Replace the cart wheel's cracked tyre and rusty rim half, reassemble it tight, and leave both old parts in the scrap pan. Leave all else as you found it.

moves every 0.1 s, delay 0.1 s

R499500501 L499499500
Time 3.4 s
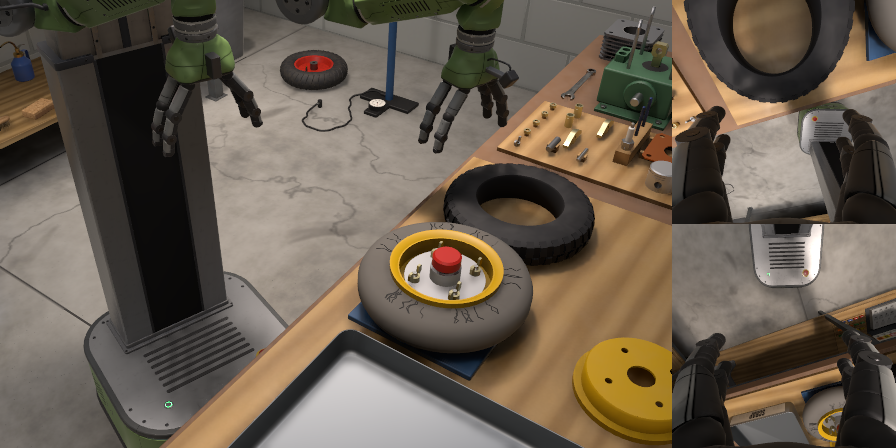C538 R449638486500600500582500557126t518426647i518574647m482574647r482426647e379596511 L552655515500600500418500443126t518574647i518426647m482426647r482574647e486609552

R499501501
R499504500e500505500 L499498500e501502500
R499508500e500509500 Le501505499
R499513500e500514500 Le502509499
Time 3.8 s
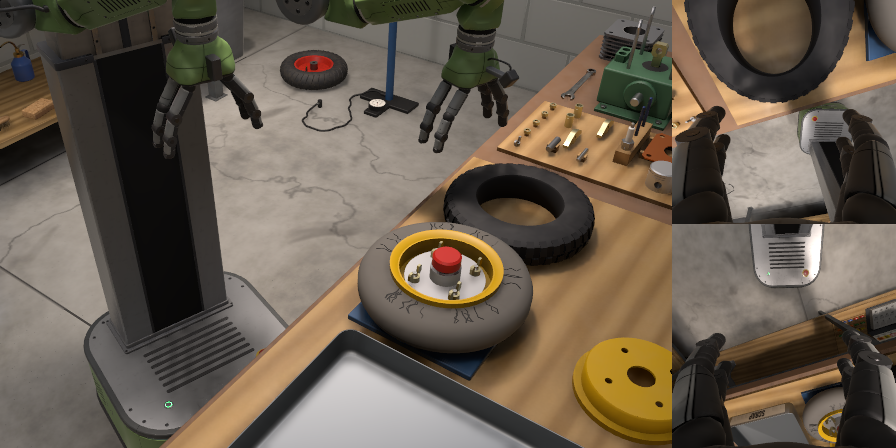C538 R449640486500600500582500557126t518426647i518574647m482574647r482426647e379597511 L552655515500600500418500443126t518574647i518426647m482426647r482574647e487609552

R499516501e500517500 Le502509498
R499518501e500518500 Le502508498
R499517500e500516500 Le502506499
R498514500e500513500 Le502505499
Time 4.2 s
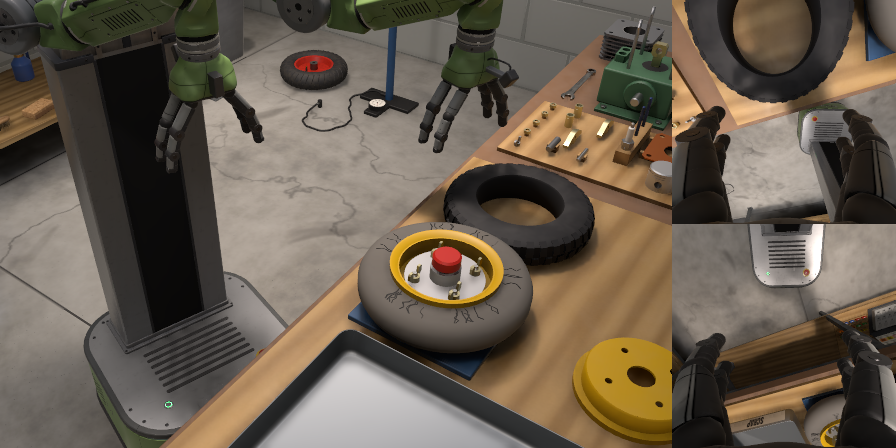C538 R449647486500600500582501557126t518426647i518574647m482574647r482426647e379603511 L552655515500600500418500443126t518574647i518426647m482426647r482574647e487612552

R499509500e500509500 Le502504499
R499506501e500507500 Le501503499
R499504501e500505500 Le501502499
R499503501e500504500 Le501501499
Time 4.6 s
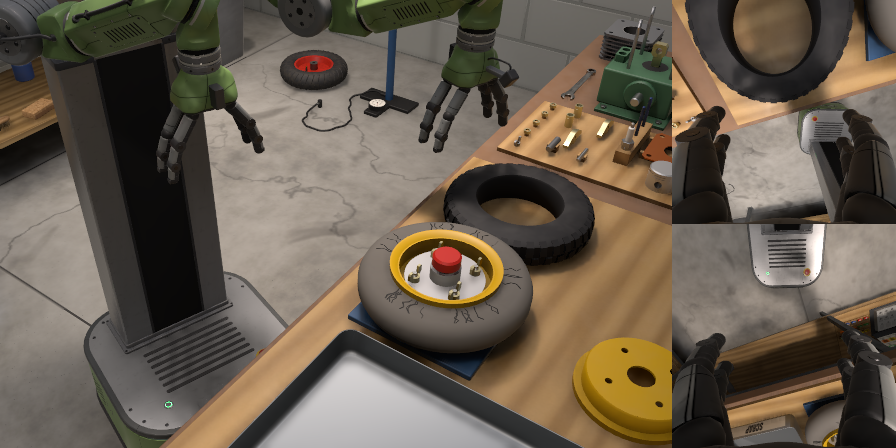C538 R449650486500600500582500557126t518426647i518574647m482574647r482426647e379608511 L552655515500600500418500443126t518574647i518426647m482426647r482574647e488614552

R499502500e500504500 L499500501
R499503500e500504500
Re500503500
R498502501
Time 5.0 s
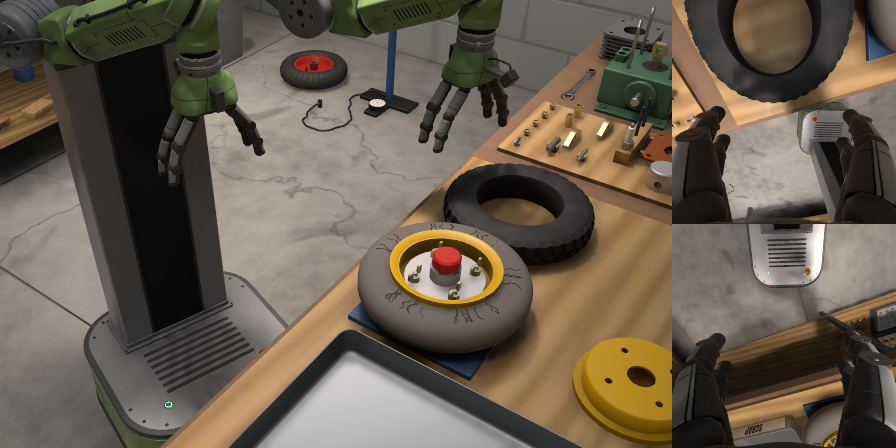C538 R449652486500600500582500557126t518426647i518574647m482574647r482426647e379609511 L552655515500600500418500443126t518574647i518426647m482426647r482574647e488615551

hold
hold
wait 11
B502501502
B508505508
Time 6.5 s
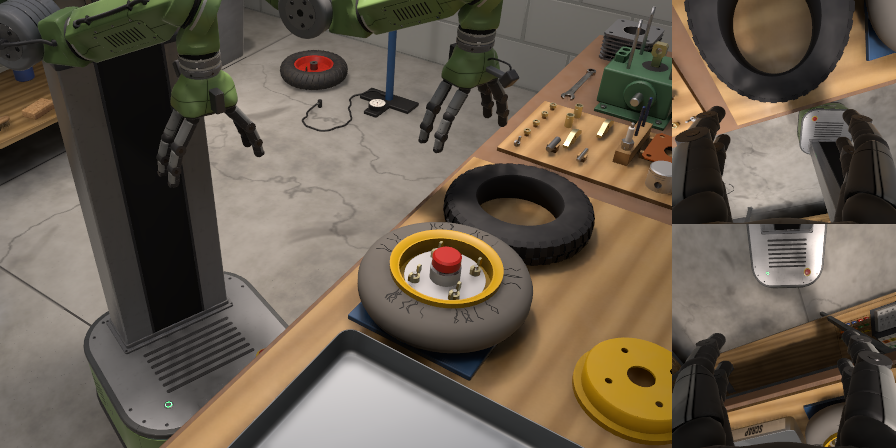C538 R449652486500600500582500557126t518426647i518574647m482574647r482426647e379610511 L552655515500600500418500443126t518574647i518426647m482426647r482574647e488615551

B519511518
B531518530
B541525540
B548530547
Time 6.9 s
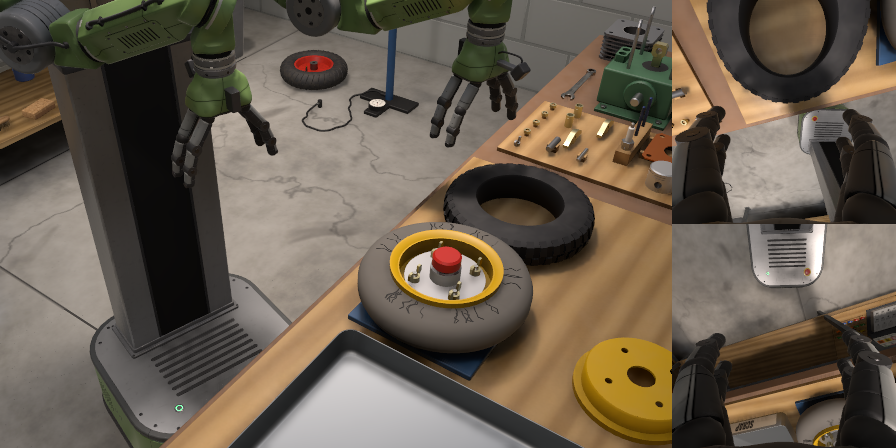C538 R457651486501600499579500561126t518426647i518574647m482574647r482426647e388610506 L559654519501600500421501439126t518574647i518426647m482426647r482574647e495615552

B553533552
B555534554
B554534554
B550532550
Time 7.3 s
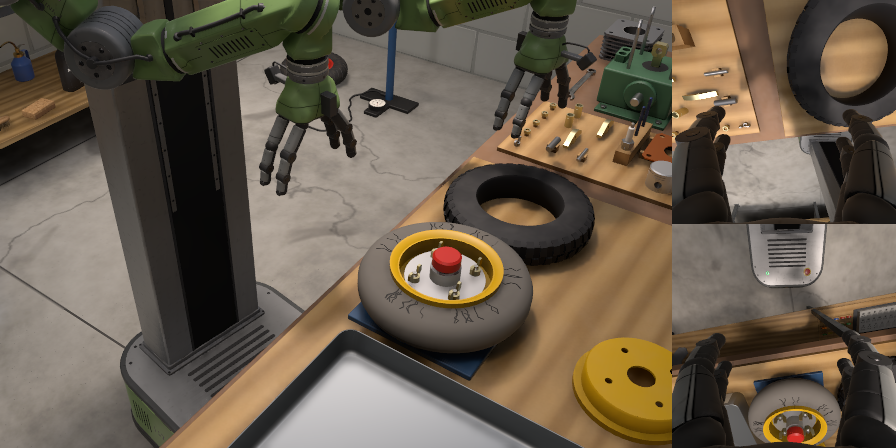C538 R492652483500600500570500571126t518426647i518574647m482574647r482426647e418610495 L588655531500600500430500428126t518574647i518426647m482426647r482574647e517615555

B544528544
B537523536
B527516527
B516509516
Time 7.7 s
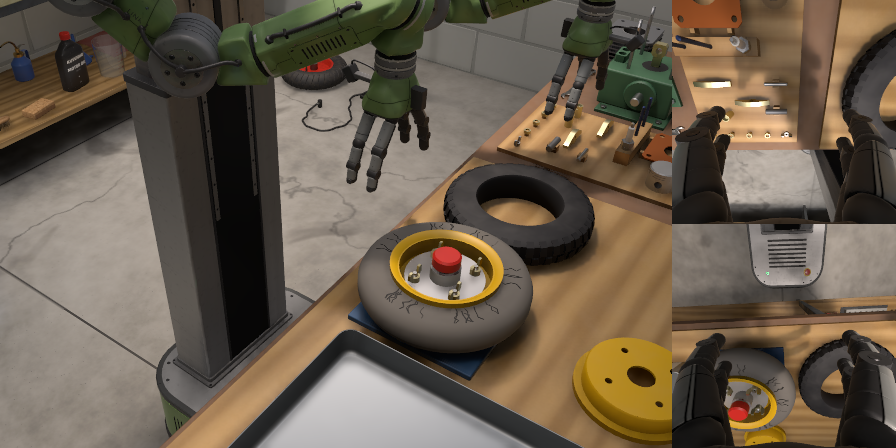C538 R521652487499600500560501580126t518426647i518574647m482574647r482426647e446610488 L610655547500600500440500420126t518574647i518426647m482426647r482574647e537615561

hold
hold
hold
hold
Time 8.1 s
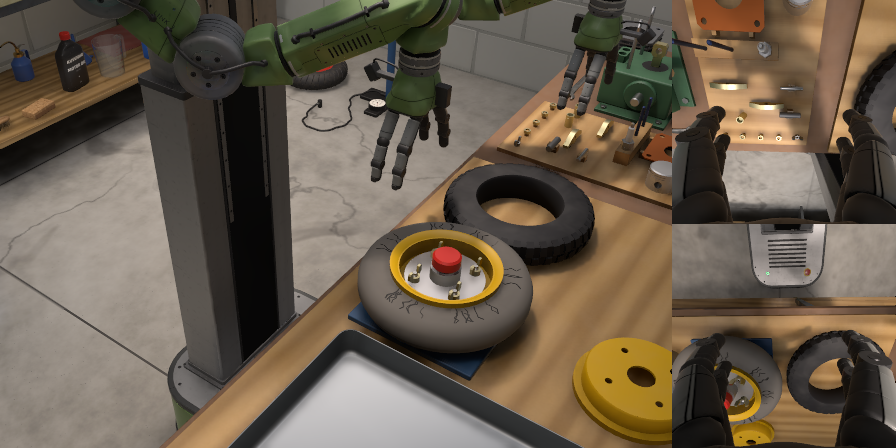C538 R526652488500600500558501581126t518426647i518574647m482574647r482426647e451610487 L614655550500600500442500418126t518574647i518426647m482426647r482574647e540615562

hold
hold
hold
hold
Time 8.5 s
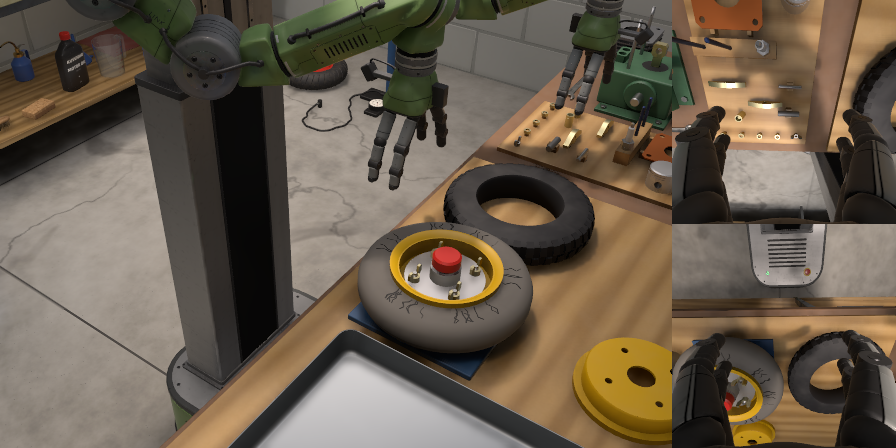C538 R526652488500600500558500581126t518426647i518574647m482574647r482426647e452610487 L614655550500600500442500418126t518574647i518426647m482426647r482574647e541615562

hold
R501499489 L491498492500510500500t500498500i500502500m500502500r500498500
R506499477 L486498482500522500500t500492500i500508500m500508500r500492500
R512499463 L480499470500535500500t500488500i500512500m500512500r500488500
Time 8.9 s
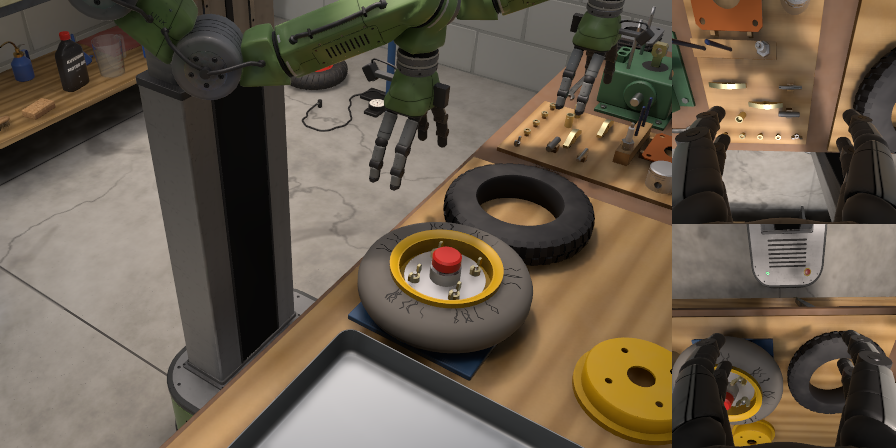C538 R527652486500600500558500582126t518426647i518574647m482574647r482426647e452610487 L613655549500600500439500421126t518574647i518426647m482426647r482574647e540615562

R514498454 L475498463500544500500t500489500i500511500m500511500r500489500
R514497445 L470499458500551500500t500492500i500511500m500511500r500489500
R510497439 L467498455500556500500t500494500i500511500m500511500r500489500
R500497437 L465498453500558501500t500495500i500511500m500511500r500489500
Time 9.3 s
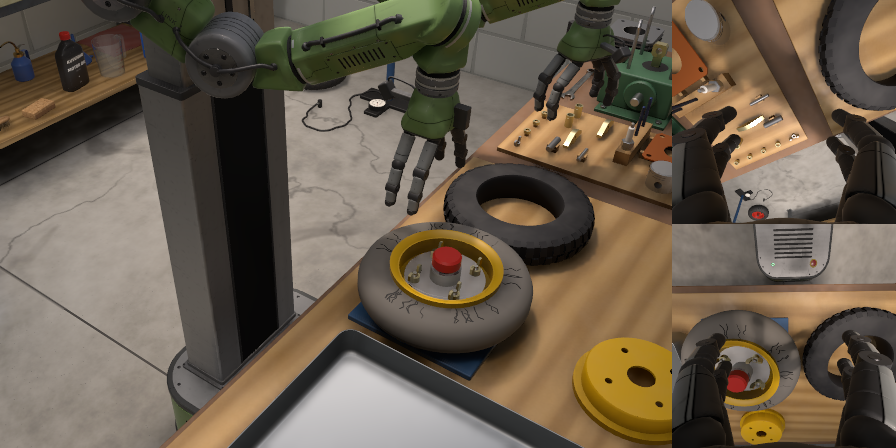C538 R532651469499600500558500581126t518426647i518574647m482574647r482426647e460608485 L604655535501600500405501468104t518560647i518440647m482440647r482560647e534617559

R490497436 L465497452500559501500t500495500i500511500m500511500r500489500
R482498437 L466498453499558501500t500493500i500511500m500511500r500489500
R478497438 L466498453499558501500t500492500i500511500m500511500r500489500
R475497440e504492485 L466498453500558501500t500491500i500512500m500512500r500488500
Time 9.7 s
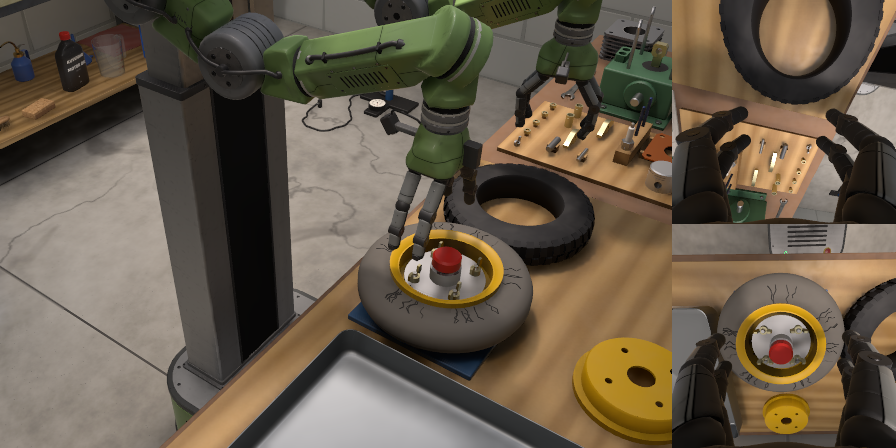C538 R530651443500600501558500581126t518426647i518574647m482574647r482426647e465606480 L590654516501600500413501548084t518553647i518453647m482453647r482547647e529618555

R472497442e504495483 L466497453500558501500t500491500i500512500m500512500r500488500
R469498442e504499480 L466498453499559501500t500491500i500505500m500505500r500495500
R466498443 L466498453499558501500t500492500i500505500m500505500r500495500
R463498446 L467498453500558501500t500490500
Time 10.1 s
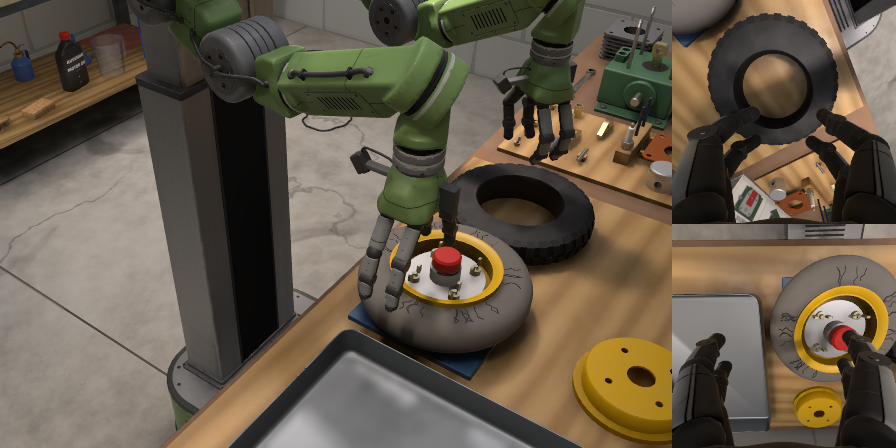C538 R519650419500600501558499582126t518426647i518574647m482574647r482426647e467604473 L576653497500600500477500597060t518542647i518466647m482466647r482534647e527618549

R459497450 L467497453500558500500t500490498i500518496m500518496r500482496
R455498454 L466497454499558500500t500498500i500501500m500501500r500499500
R453498458 L466497454499558501500t500494499i500505499m500505499r500495499
R456498463 L467497454499559501500t500500501i500492501m500492501r500508501
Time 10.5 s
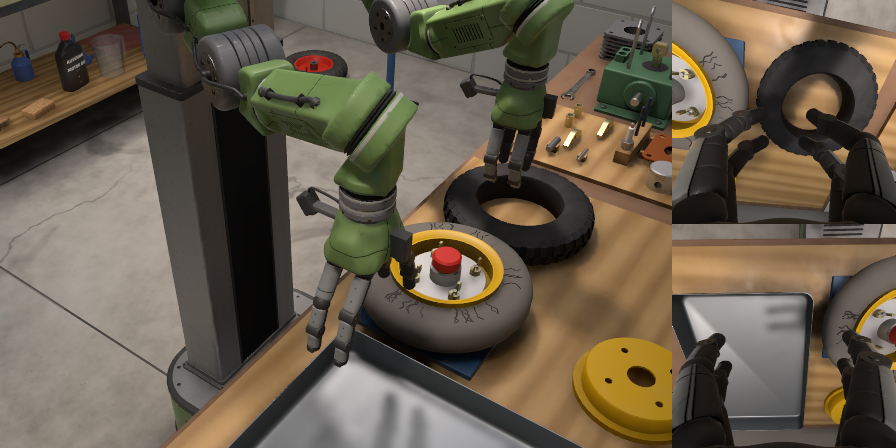C538 R502649398500600501558499582126t518426647i518574647m482574647r482426647e466603464 L562652477501600501556499583040t518532646i518476645m482476645r482524645e526618539

R462498468 L467497454499559501500
R470498476 L467497454499558500500
R479498484 L468497456500557500500t500501500
R489498492499500500500 L470497460499553500500
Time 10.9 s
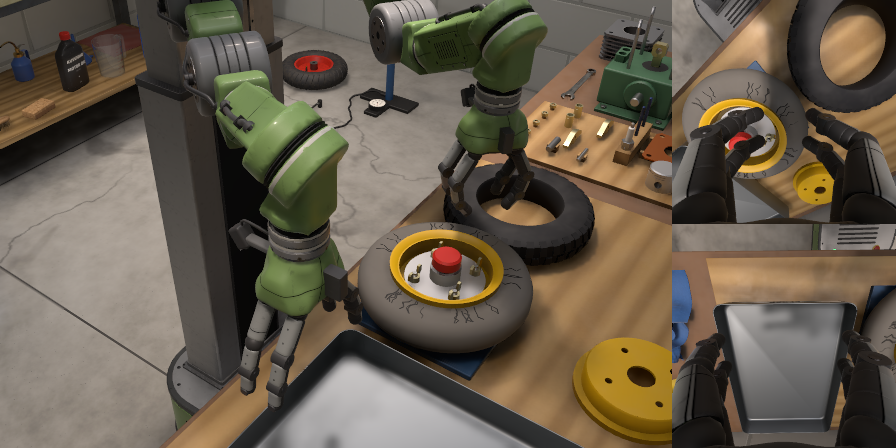C538 R486649384500600500558500581126t518426647i518574647m482574647r482426647e463601456 L548652457500600501599500515047t518531647i518469646m482469646r482531646e525617525

L473497465499547501500
L480498473499536501500
R500499503e500494501 L486498481499525500500
L493499491499513500500
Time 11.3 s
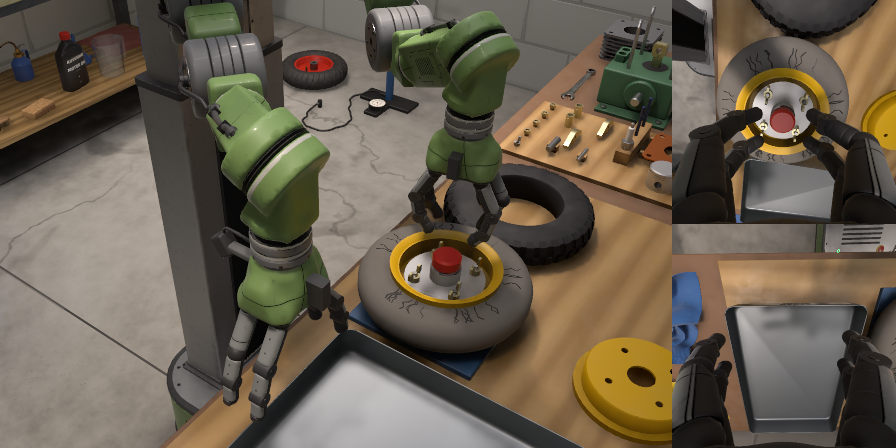C538 R483649381500600500558500582126t518426647i518574647m482574647r482426647e462601455 L537651442500600501587500451048t518532647i518468646m482468646r482532646e522614513

L498499499499505500500
hold
hold
hold
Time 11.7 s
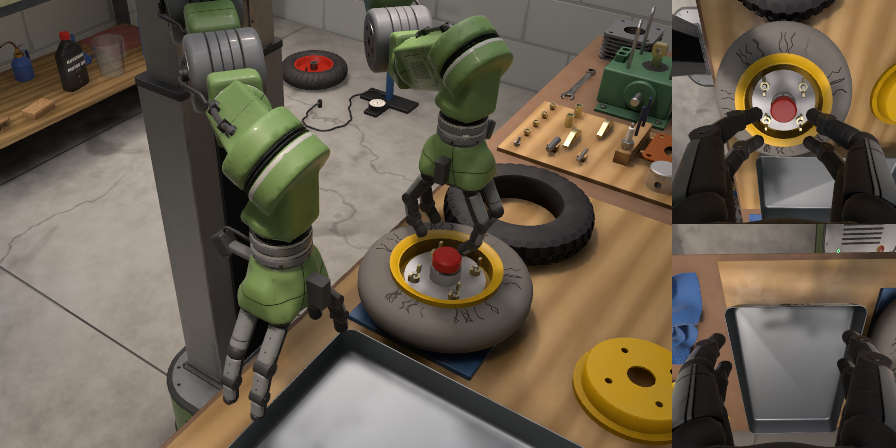C538 R483649382500600500558500581126t518426647i518574647m482574647r482426647e462599455 L535651439500600500580500440048t518532647i518468646m482468646r482532646e521613511

hold
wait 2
R500498502 L500498503
hold
R500498502
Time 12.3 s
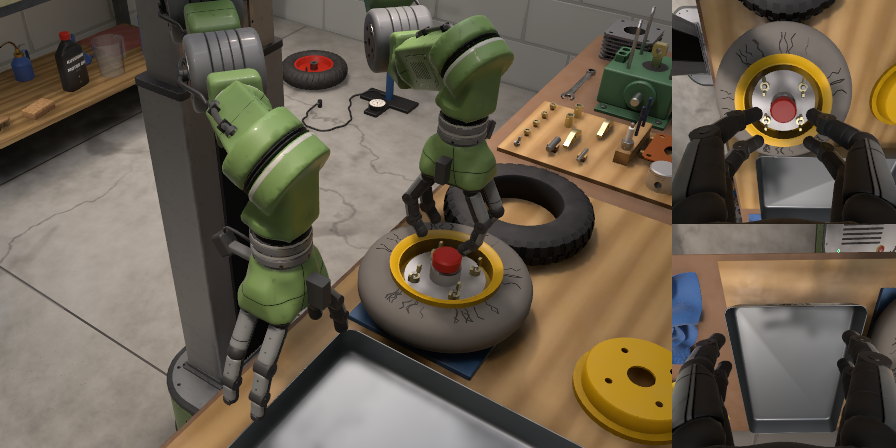C538 R483649382500600500558500581126t518426647i518574647m482574647r482426647e462599455 L535651440500600500580500441048t518532647i518468646m482468646r482532646e521613512

hold
hold
R499499502 L500507502
L500516503
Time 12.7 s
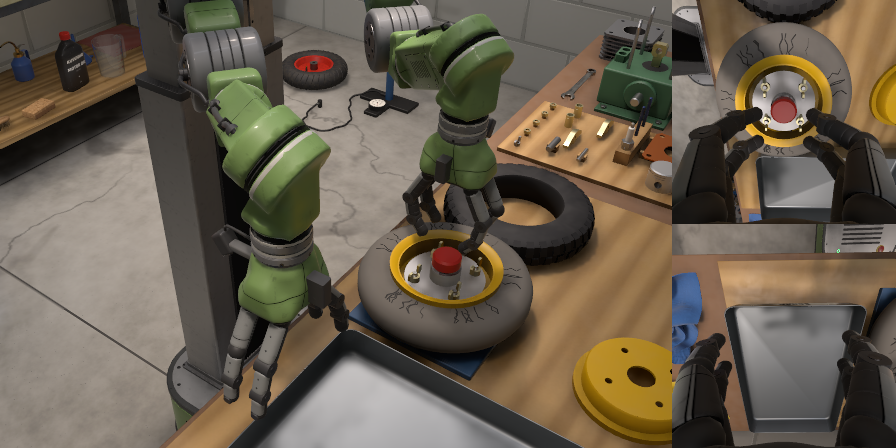C538 R483649382500600500558500581126t518426647i518574647m482574647r482426647e462599455 L536651440500600500581500441048t518532647i518468646m482468646r482532646e521613512

L500522504
L500522503
L501520503
L500515502
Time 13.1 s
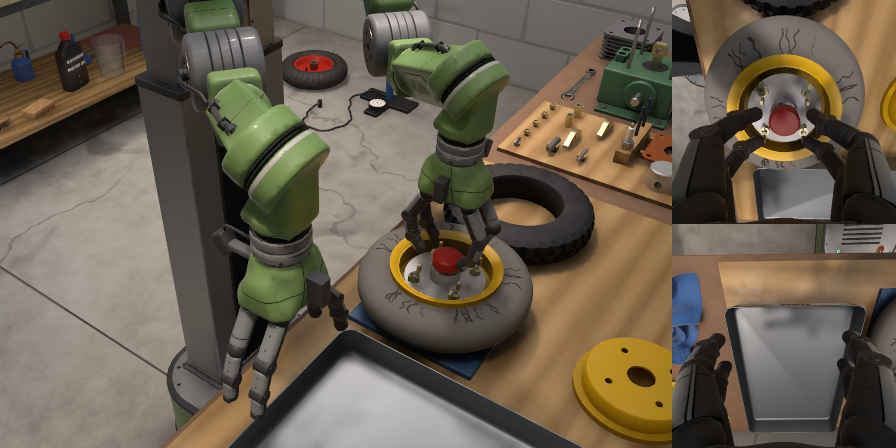C538 R483649382500600500558500581126t518426647i518574647m482574647r482426647e462599455 L536660440500600500580500441048t518532647i518468646m482468646r482532646e521616514

L500507502
hold
hold
Lt500497500i500502501m500502501r500498501
Lt500495500i500504501m500504501r500496501
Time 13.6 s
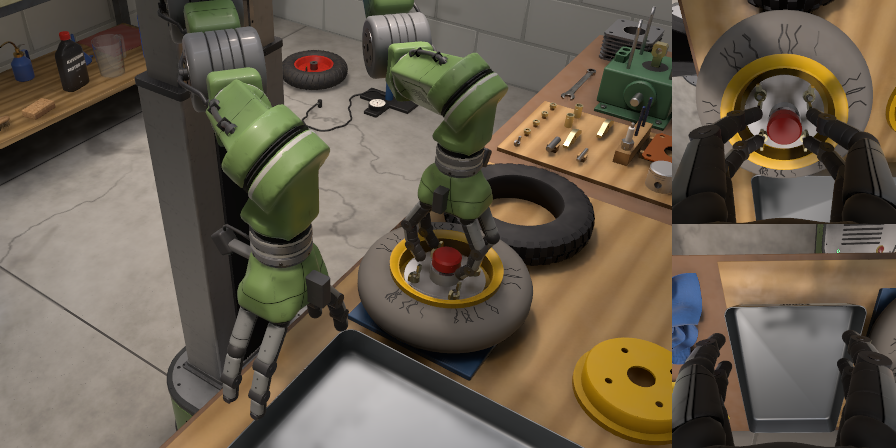C538 R483649382500600500558500581126t518426647i518574647m482574647r482426647e462599455 L536663441500600500580500441048t518532647i518468646m482468646r482532646e521617515

Lt500495500i500505500m500505500r500495500
Lt500495500i500505500m500505500r500495500
Lt500495500i500506500m500506500r500494500
Lt500495500i500505500m500505500r500495500
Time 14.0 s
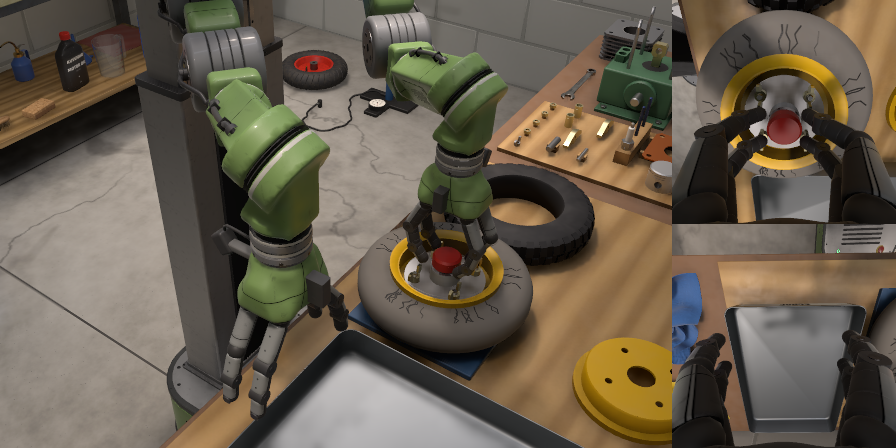C538 R483649382500600500558500581126t518426647i518574647m482574647r482426647e462599455 L536663441500600500581500441037t518526647i518473647m482473647r482527647e521617515

Lt500495500i500505500m500505500r500495500
Lt500495500i500506500m500506500r500494500
Lt500495500i500505500m500505500r500495500
Lt500499500i500505500m500505500r500494500
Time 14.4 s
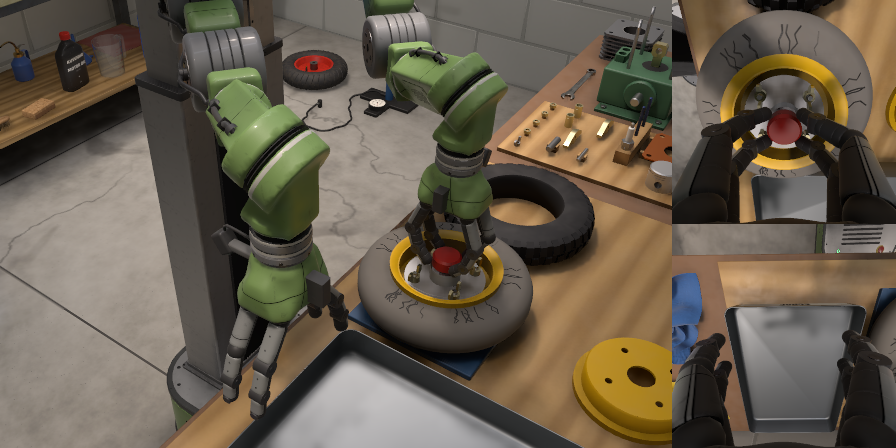C538 R483649382500600500558500581126t518426647i518574647m482574647r482426647e462599455 L536663441500600500581500441025t518521647i518479647m482479647r482521647e521617515

Lt500498499i500502499m500502499r500498499
Lt500490496i500514495m500514495r500486495
Lt500481492i500525489m500525489r500475489
Lt500483493i500523490m500523490r500476490
hold
L500496502
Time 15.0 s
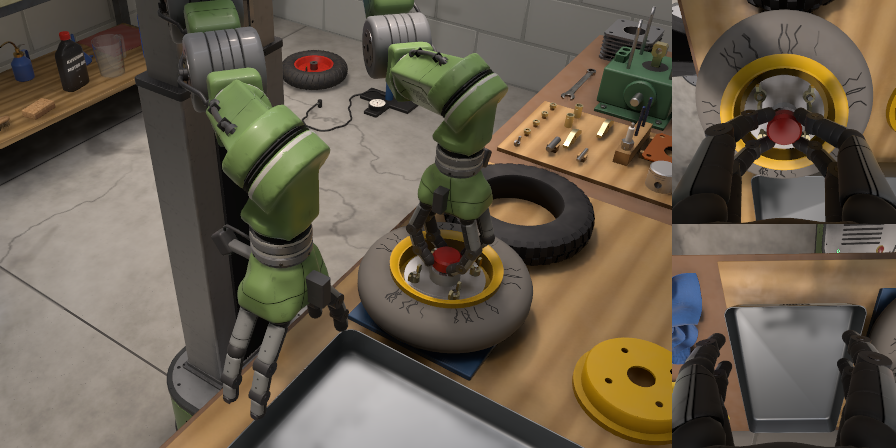C538 R483649382500600500558500581126t518426647i518574647m482574647r482426647e462599455 L536663441500600500580500441019t519518646i518482646m482483646r482518646e521617515

L500492502
L500489502t499484493i500523490m500522490r500476489
L500485502t499482492i500526488m500525488r500473487
L502482503t499485494i500521491m500521491r500478490
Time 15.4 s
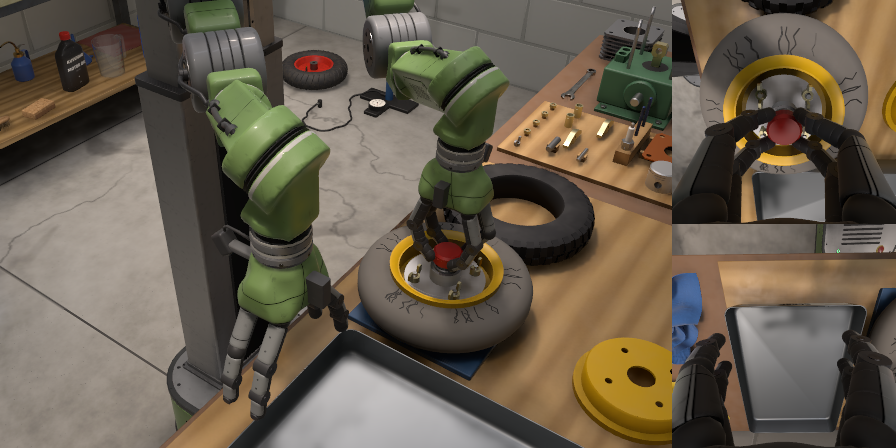C538 R483649382500600500558500581126t518426647i518574647m482574647r482426647e462599456 L536660441500600500580500441019t519517646i518483646m482483646r482518646e521617515

L506478505
L521484512
L537495521
L548504528
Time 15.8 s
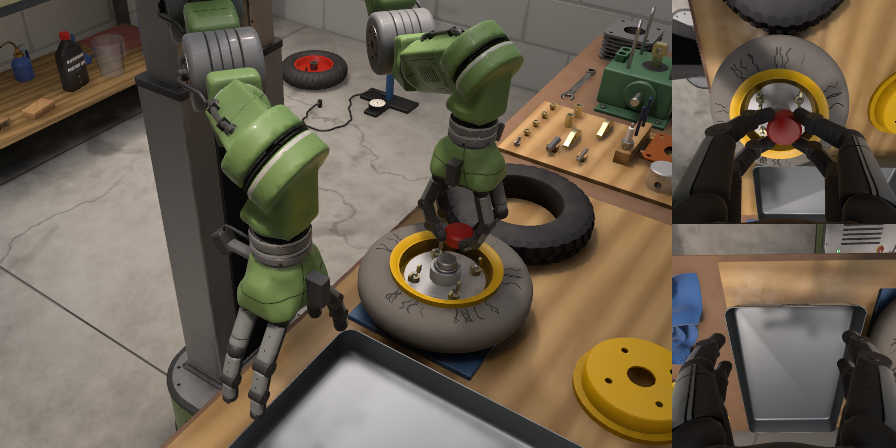C538 R483649382500600500558500581126t518426647i518574647m482574647r482426647e462599455 L542654444500600500580500441019t519517646i518482646m482483646r482518646e523616514

L552506531
L554507531
L554506530t499484494i500523490m500522490r500477490
L553507530t499486494i501522490m501521491r501478490
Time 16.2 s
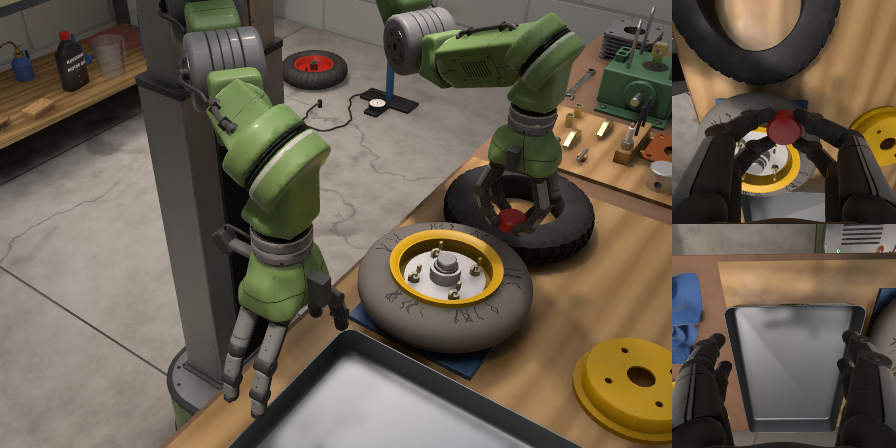C538 R483648382500600500558500581126t518426647i518574647m482574647r482426647e462599455 L563657455500600500581500441019t519517646i518483646m482483646r482518646e531618521

L553507530
L553507530t499483493i501525489m501524489r501475489
L553507531t499485494i501522490m501522491r501477490
L553507531t499483493i501525489m501524489r501475489
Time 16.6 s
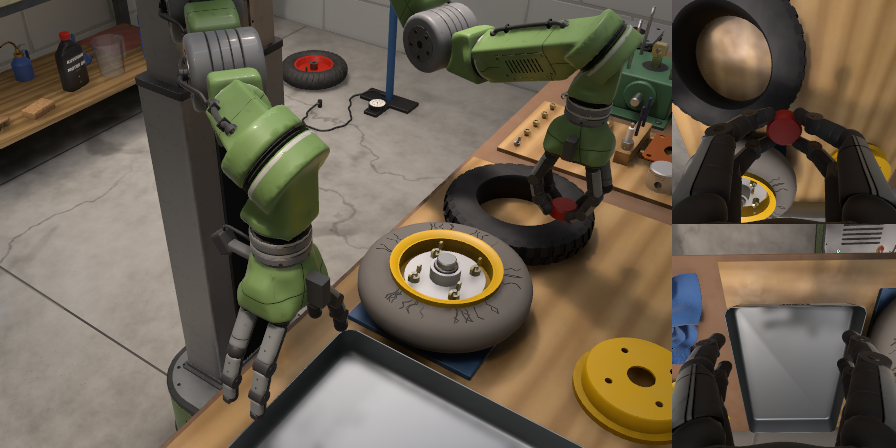C538 R483649382500600500558500581126t518426647i518574647m482574647r482426647e462599455 L585660467500600500580500441018t519517646i518483646m482483646r482517646e540619526

L554507531t499481492i501528487m501527487r501472487
L553506530t499479490i501530484m501530485r501469484
L551507529i501530484m501530485r501470484
L543512525i501530484m501529485r501470484
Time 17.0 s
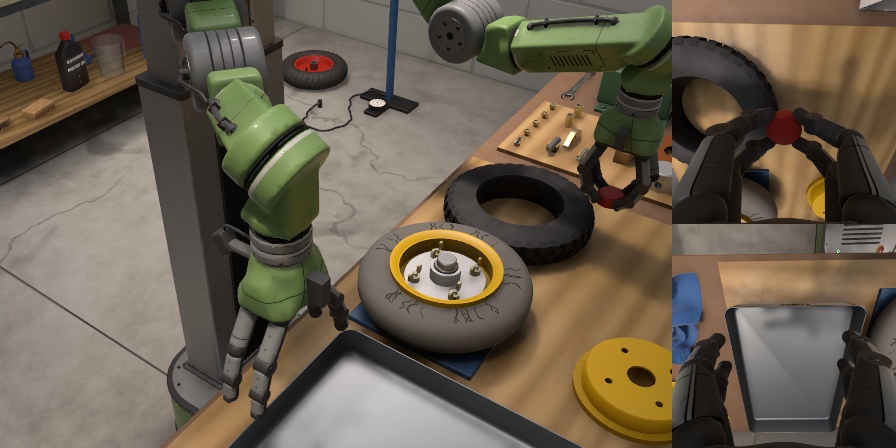C538 R483649382500600500558500581126t518426647i518574647m482574647r482426647e462599455 L608663479499600500580501441018t519517646i518483646m482483646r482517646e550616529

L533518520i501530485m501529485r501470485
L521524512
L511529507
L503532503
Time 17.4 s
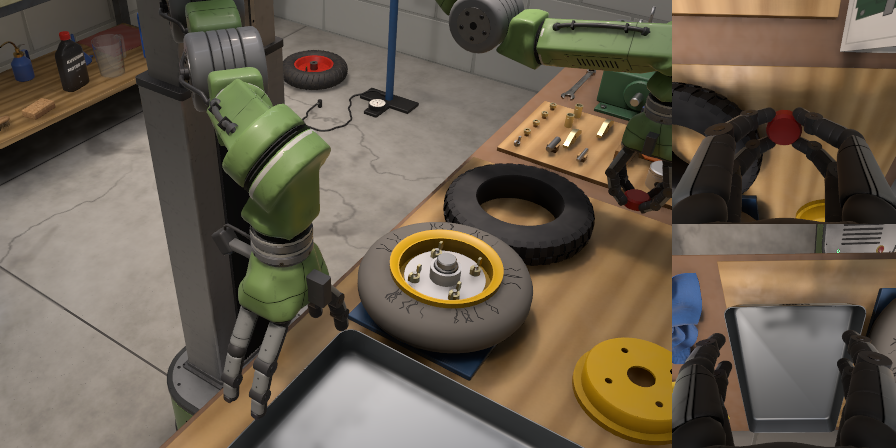C538 R483649382500600500558500581126t518426647i518574647m482574647r482426647e462599455 L620672485499600500580501441017t519517646i518483646m482483646r482517646e558612531

L500531501
L499526500
L499518500
L498510500
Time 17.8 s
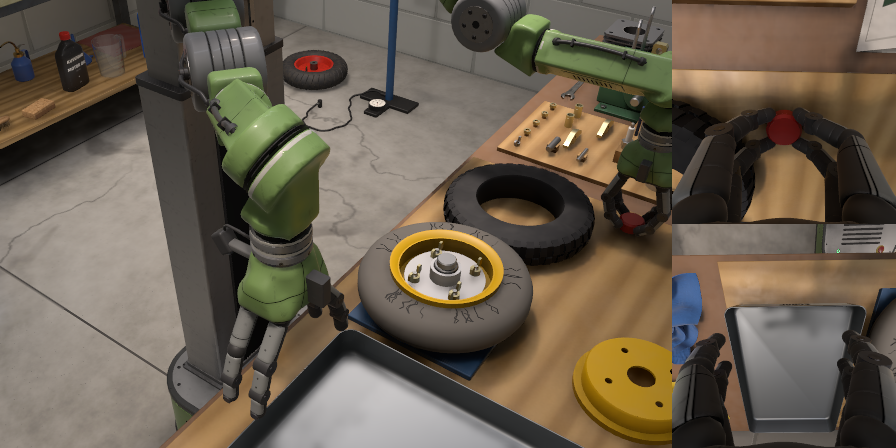C538 R483649382500600500558500581126t518426647i518574647m482574647r482426647e462599455 L621683486500600500580500441017t519517646i518483646m482483646r482517646e559612531

Lt498483492i501527487m501526487r501473487
Lt498487495i501521491m501520491r501479491
L499499501i501521491m501520491r501479491
Li501521491m501521491r501479491
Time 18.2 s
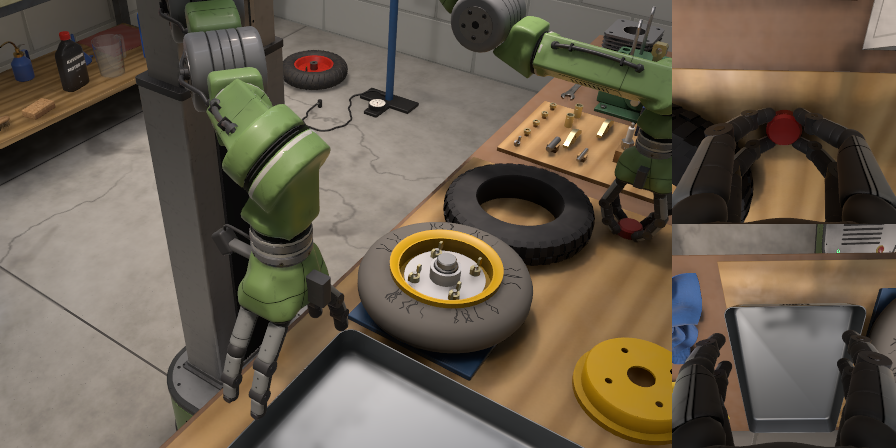C538 R483649382500600500558500581126t518426647i518574647m482574647r482426647e462599455 L621685486500600500580500441018t519517646i518483646m482483646r482517646e559612531

Li501521491m501521491r501478491
L499499501t499485494i502521491m502521491r502478491
Li502521491m502521491r502478490
Li502521491m502521491r502478490
Li502521491m502521491r502478490
L499499501i502521491m502521491r502478490
Li502521491m502521491r502478490
Rt500506503i500497501m500497501r500503501 Li502521491m502521491r502478490
Rt500534510i500484506m500484506r500516506 Li502521491m502521491r502478490
Rt500566508i500462510m500462510r500538510 Li502521491m502521491r502478490
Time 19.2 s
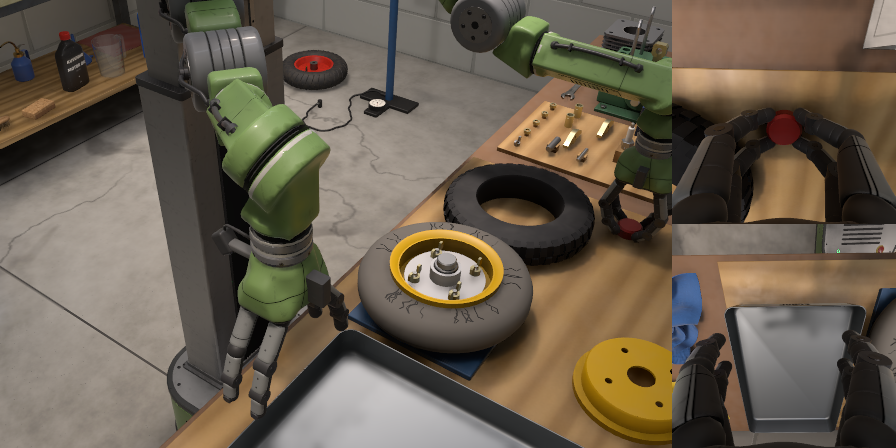C538 R483649382500600500558500581126t518427647i518573647m482573647r482427647e462599455 L621685485500600500580500441019t519517646i518483646m482483646r482518646e559612531

Rt500590492i500450509m500450509r500550509 Li502521491m502521491r502478490
Rt500583475i500453504m500453504r500547504 Li502521491m502521491r502478490
Li502521491m502521491r502478490
Li502521491m502521491r502478490
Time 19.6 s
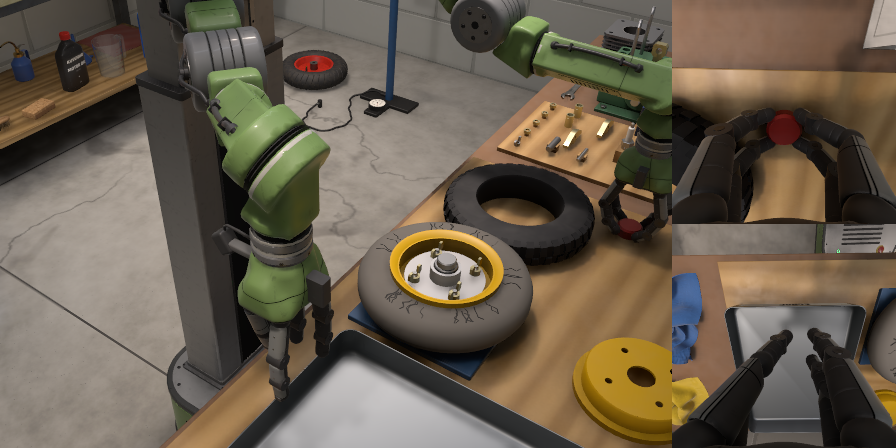C538 R483649382500600500558500581000t518517647i518529657m482529657r482471657e462599455 L621685485500600500580500441019t519517646i518483646m482483646r482518646e559612531

Rt499510493i500488499m500493499r500507499 Li502521491m502521491r502478490
Rt496504496i500475491m500486491r500514491 Li502521491m502521491r502478490
Rt488490501i500474475m500492475r500508475 Li502521491m502521491r502478490
Rt484479502i500480458m500496459r500504459 Li502521491m502521491r502478490
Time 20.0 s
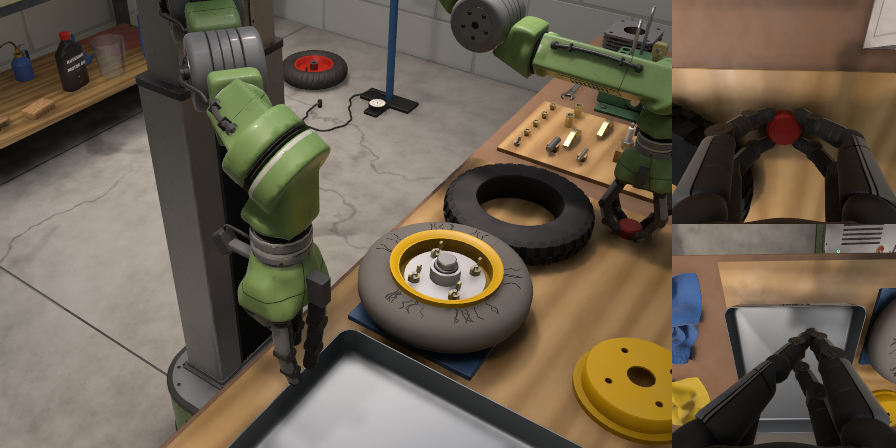C538 R483649382500600500558500581000t517523644i518531657m482510655r482490655e462599455 L621685485500600500580500441019t519517646i518483646m482483646r482518646e559612531

Rt487480502i500485457m500505460r500495460 Li502521491m502521491r502478490
Rt495488501m500504476r500496476 Li502521491m502521491r502478490
Rt497493500i500503491m500503491r500497491 Li502521491m502521491r502478490
Ri500502497m500503497r500497496 Li502521491m502521491r502478490
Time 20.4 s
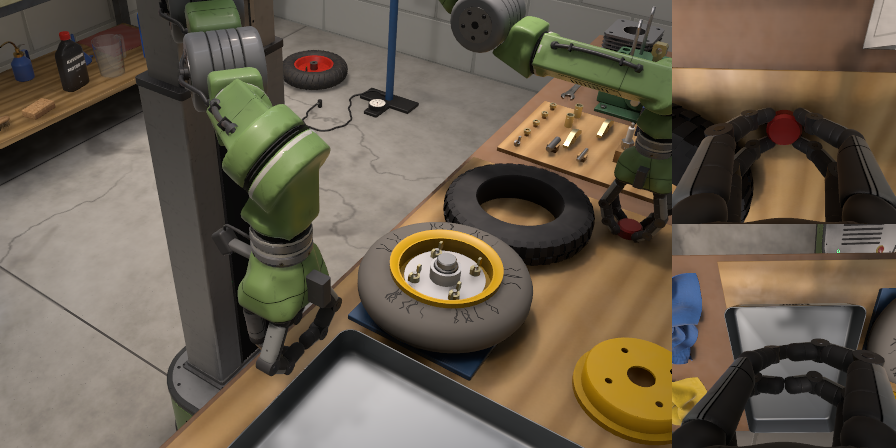C538 R483649382500600500558500581000t502503646i518511613m482509613r482491613e462599455 L621685485500600500580500441019t519517646i518483646m482483646r482518646e559612531

Ri500500497m500502496r500498496 Li502521491m502521491r502478490
R504499505500499500500 Lt499492497i501511496m501511496r501488496
R511500512500497500500t500500501 Lt501500500i500501500m500501500r500499500
R520501520500494500500t500501501 L499494501t500501500i500499500m500499500r500501500
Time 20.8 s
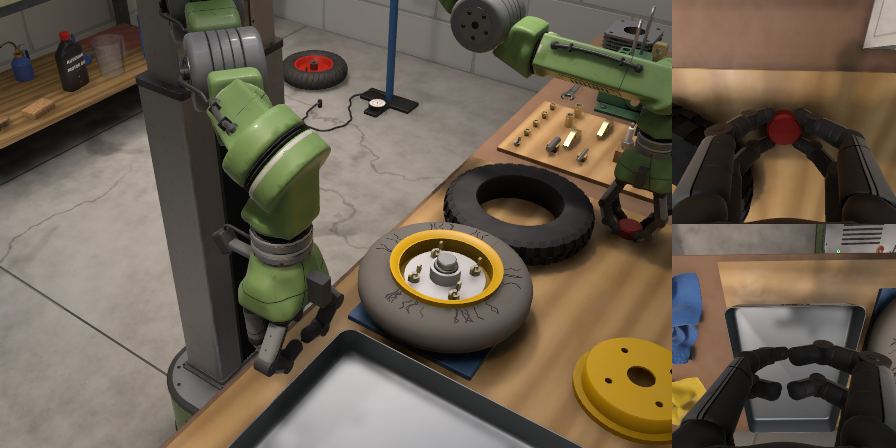C538 R484649382500600500558500582000t500499646i518512609m482511609r482489608e462599456 L621685485500600500580500441019t519518646i518483646m482483646r482518646e559612531

R528502528500492500500i500499499 L499485501t500501500i500499500m500499500r500501500
R535502534500490500500e507511517 L499473502t499502500i500499500m500499500r500501500
R540503539500489500500e507511518 L499463502t499502500i500498500m500498500r500502500e501499500
R542503541500488500500 L500458501t499509500i500491500m500491500r500509500e503497498
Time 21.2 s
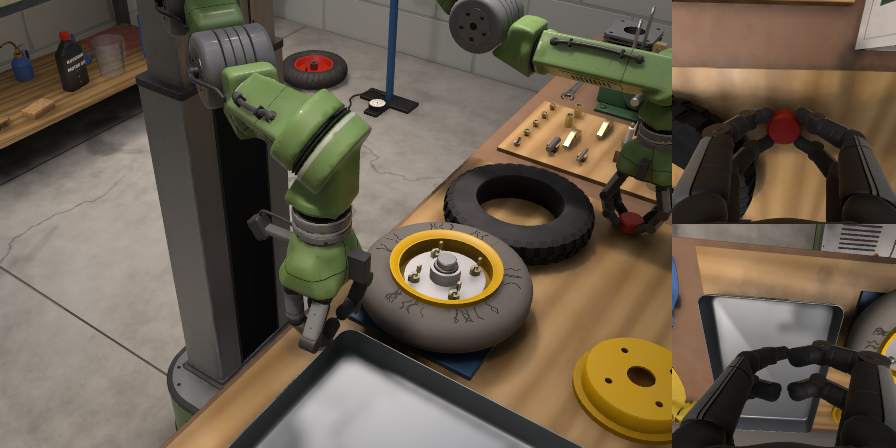C538 R495649392500600499549501587000t500500647i518511608m482511608r482489608e464601462 L621680485501600500580500441024t519520646i518480646m482480646r482520647e558613532

R543503542501487499500 L499458501t500514500i500486500m500485500r500514500
R544503542501487499500 L500462501t500511500i500489500m500489500r500511500
R544504542501487499500 L499470501t500504500i500495500m500494500r500505500
R544504542500488500500 L499481501m500499500
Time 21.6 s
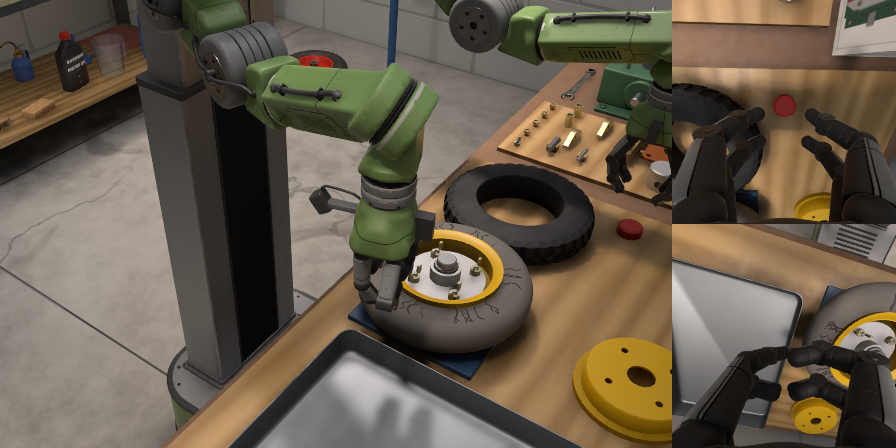C538 R513651409500600499532501595000t500500647i518511608m482511608r482489608e467604469 L621663486501600500580499441048t519532647i518469647m482469647r482531647e559612531

R544503542501488499500
R544503542501488499500e515500505
R543503541501487499500e517497505
R540503539500488499500e518497504
